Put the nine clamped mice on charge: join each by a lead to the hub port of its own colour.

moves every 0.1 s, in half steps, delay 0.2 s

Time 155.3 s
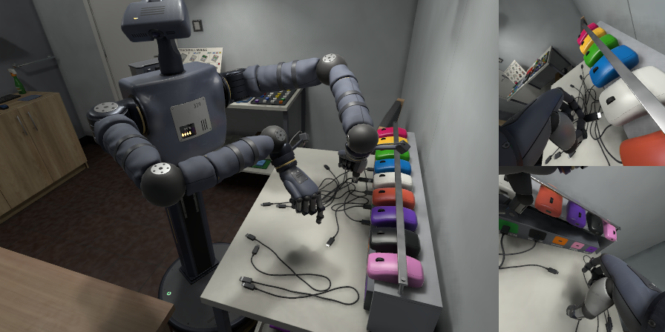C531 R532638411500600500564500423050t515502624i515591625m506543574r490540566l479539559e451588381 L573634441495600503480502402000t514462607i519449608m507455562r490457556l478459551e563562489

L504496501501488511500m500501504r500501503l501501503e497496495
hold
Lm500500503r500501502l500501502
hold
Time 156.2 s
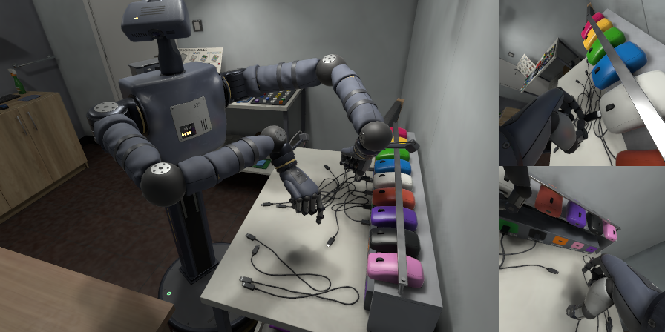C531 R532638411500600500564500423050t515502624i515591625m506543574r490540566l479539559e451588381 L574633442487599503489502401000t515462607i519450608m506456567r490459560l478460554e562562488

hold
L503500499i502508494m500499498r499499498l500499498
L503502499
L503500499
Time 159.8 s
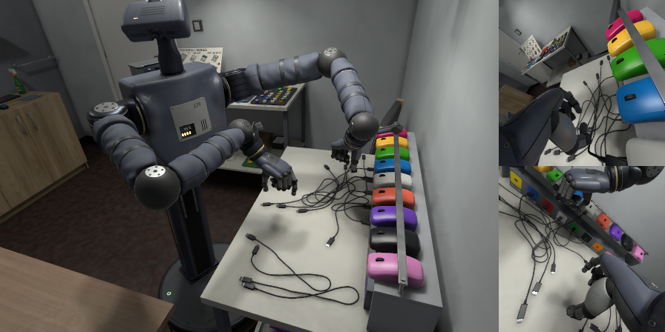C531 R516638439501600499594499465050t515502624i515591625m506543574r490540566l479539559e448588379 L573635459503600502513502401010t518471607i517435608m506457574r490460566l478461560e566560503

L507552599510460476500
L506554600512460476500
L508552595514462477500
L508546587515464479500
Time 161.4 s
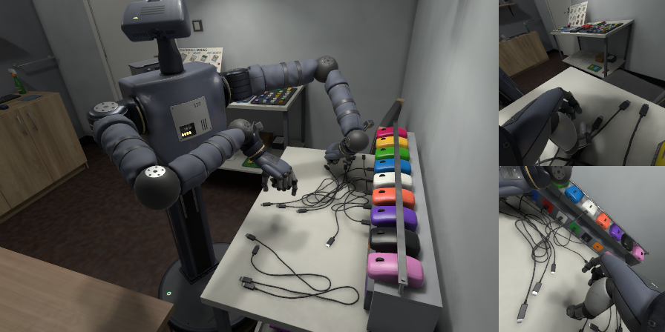C531 R516638439500600500594500465050t515502624i515591625m506543574r490540566l479539559e448588379 L583659509529590532568503427009t518470606i518436608m506457574r490460566l478461560e567573533

L523530534e498518508
L510532514e497524501
L501530503501500498500
L498524499
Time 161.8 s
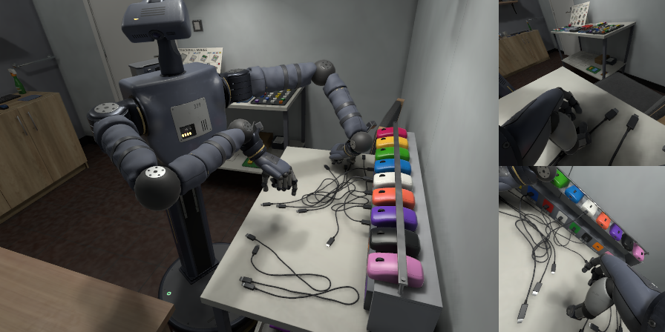C531 R516638439500600500593500465050t515502624i515591625m506543574r490540566l479539559e448589379 L589665519530589535571504429009t518470606i518436608m506457574r490460566l478461560e566577539

L498514493
L498504487
L499502483
L499502483t498502501
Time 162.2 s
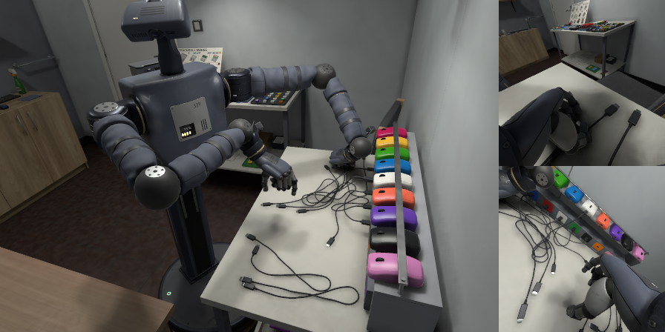C531 R516638439500600500593499465050t515502624i515591625m506543574r490540566l479539559e448588379 L588669519531588536571504429008t519469606i518436608m506457574r490460566l478461560e566580537

L497502482
L495502482t497503501
L494502479
L494502479
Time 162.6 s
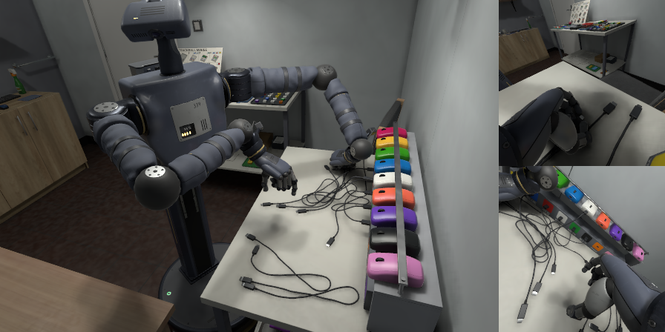C531 R516638439500600500594499465050t515502624i515591625m506543574r490540566l479539559e448588379 L588669515531588535571503429008t519469606i518436608m506457574r490460566l478461560e567581535

L495502482t497503501
L495502482
L493502481t496503502
L494502479
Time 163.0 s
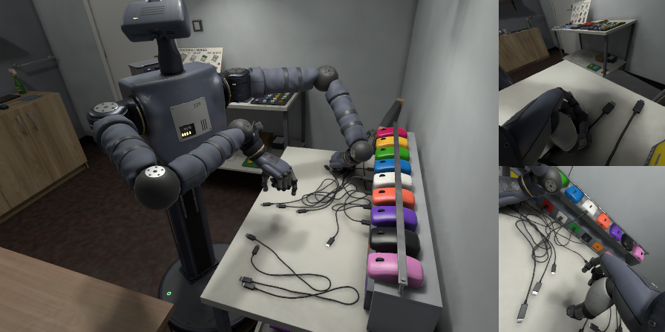C531 R516638439500600500594499465050t515502624i515591625m506543574r490540566l479539559e448588379 L587669512531588535571503429009t518470606i518436608m506457574r490460566l478461560e567581532

L494502479
L495504482
L497510489
L497514495
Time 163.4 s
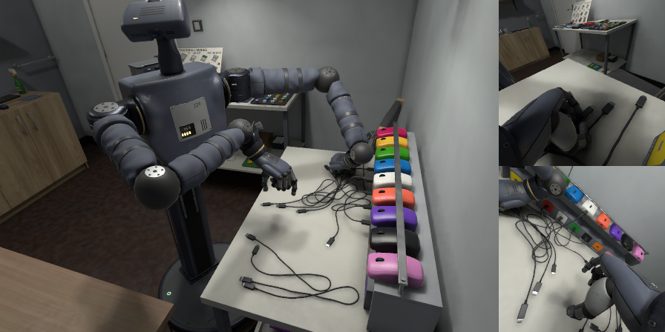C531 R516638439500600500594499465050t515502624i515591625m506543574r490540566l479539559e448588379 L586669508531588535571503429009t518470606i518436608m506457574r490460566l478461560e568581529

L499514497
Lt495503502
hold
Lt494504502
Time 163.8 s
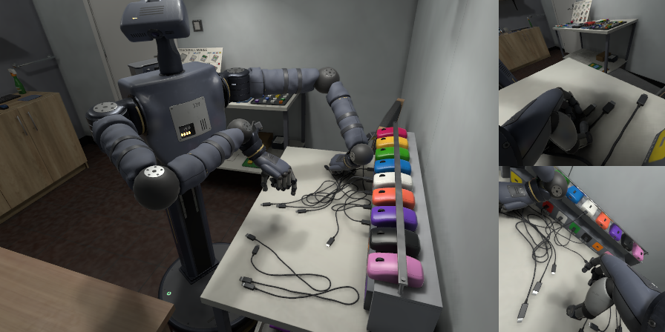C531 R515637439501600500594499465050t515502624i515591625m506543574r490540566l479539559e448588379 L586669507532588535571503430008t519470606i518436607m506457574r490460566l478461560e568582528

Lt496500501i500504500
Lt497498501
Lt498497501i500504501
Lt498497501i501504501
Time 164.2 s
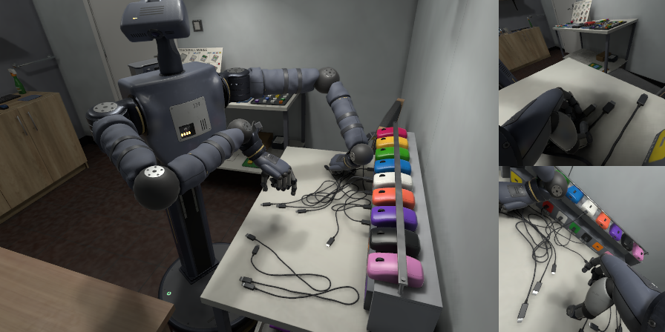C531 R515638439501600500594499465050t515502624i515591625m506543574r490540566l479539559e448588379 L586669507531588535571503430007t519469606i518437607m506457574r490460566l478461560e568582528

Li500504501
Lt497497501i500504501
Lt497497501i500504501
Li500504501
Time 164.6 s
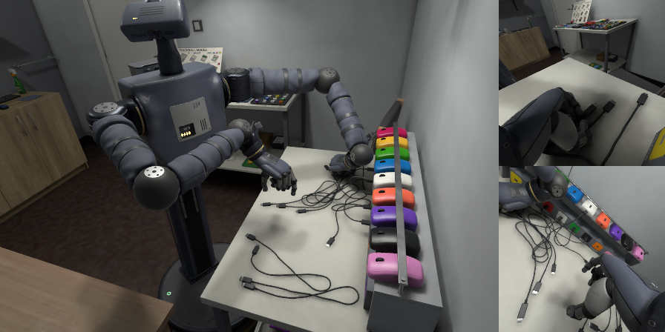C531 R515638439501600500593499464050t515502624i515591625m506543574r490540566l479539559e448588379 L586669506531588535571503429002t520466606i519442607m506456574r490460566l478461560e568582527

Lt497497501i500504501
Li500504500
Lt497497500i500504500
Li500504500
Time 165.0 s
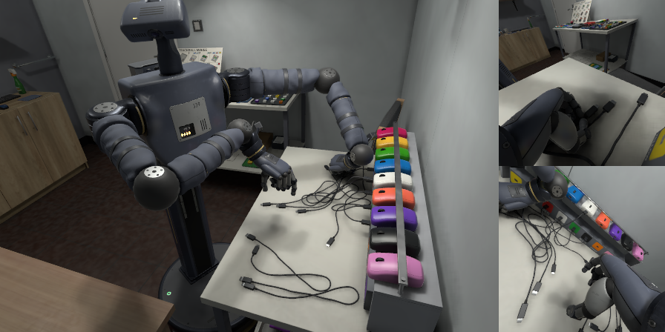C531 R515637439501600500593499465050t515502624i515591625m506543574r490540566l479539559e448588379 L586669506531588535571503429000t520464606i519446607m506456574r490460566l478461560e568582527

Lt498500501i500499501
Lt498495498i501505498m500500499r500500499l501500499
Lt499488493i502511493m500500497r500500497l501500497
Lt500483490i503515490
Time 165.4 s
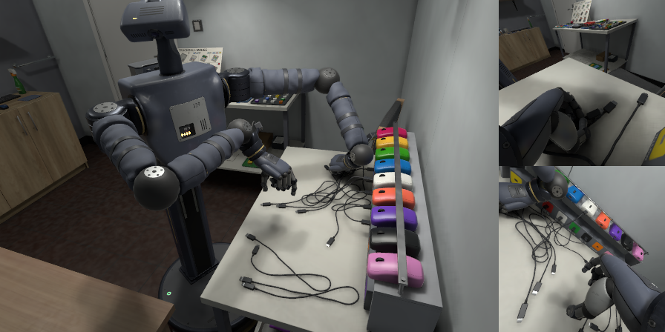C531 R515637439501600500593499465050t515502624i515591625m506543574r490540566l479539559e448588379 L586669506531588535571503429000t520463606i519448607m506456574r490460566l478461560e568582527

Lm500500497r500500497l501500497
Lm500500497r500500497l501500497
Lm500500497
Lm500500497r500500497l500500498
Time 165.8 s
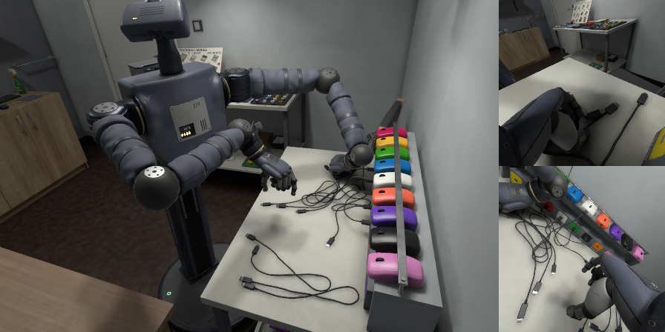C531 R515637439501600500593499465050t515502624i515591625m506543574r490540566l479539559e448588379 L586669506531588535571503429000t520462606i519448607m506456571r490460563l479461556e568582527

Lm500500497r500499497l500500498
hold
Lm500500497r500499498l500499498
hold
